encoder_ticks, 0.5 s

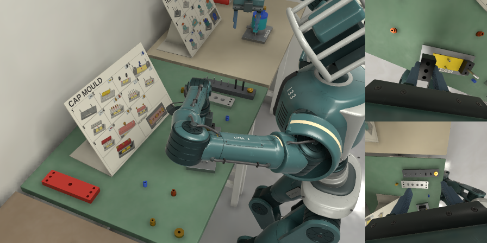R joints 131 72 -104 104 -71 111 -71, 379 -381 301, 0 0 -100, -97 -25 0, 70. L joints 112 36 -111 119 103 -76 92, 374 116 138, 0 0 -100, 23 -97 0, 29. Torso joints 398. Base. Camera 61 967 1046, 29 -68 -68, -92 -40 1
3541,2869,862,3230,1236,3316,1239,70,3328,2462,789,3405,3216,1189,3090,29,398,0,0,2048

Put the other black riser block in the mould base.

3541,2869,863,3230,1236,3316,1239,70,3323,2439,794,3432,3209,1201,3148,1,398,0,0,2048
